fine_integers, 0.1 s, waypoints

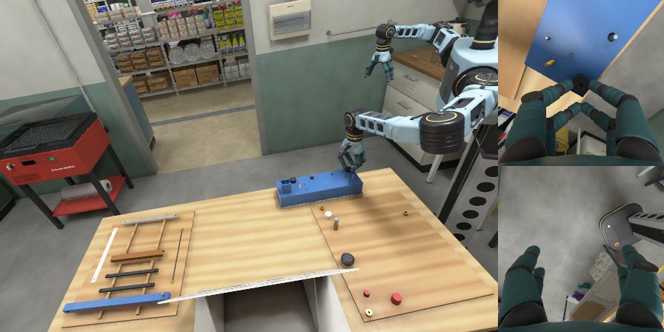R 362 -341 239, 0 0 -100, -87 50 0, 112, tips 19 -66 131, 19 66 131, -19 66 131, -19 -66 131. L 408 281 83, -1 0 -100, 90 -43 -1, 18, tips 18 17 130, 19 -17 131, -19 -5 127, -19 6 127. Base. Camera 361 1186 770, 41 -69 -60, -90 -41 -14
36156,-34100,23888,15705,-27176,-59,11170,1857,-6587,13115,1857,6574,13119,-1857,6570,13121,-1857,-6572,13121,40838,28146,8325,-26563,-16672,156,1759,1834,1662,13033,1857,-1717,13061,-1857,-527,12669,-1857,626,12703,0,0,0

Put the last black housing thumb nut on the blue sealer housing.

36135,-33977,23903,15655,-27234,-23,11170,1857,-6583,13117,1857,6567,13123,-1857,6567,13123,-1857,-6567,13123,39808,29434,8325,-31087,-3796,113,285,1832,303,12549,1857,476,12069,-1857,421,12181,-1857,-345,12214,5,34,-6
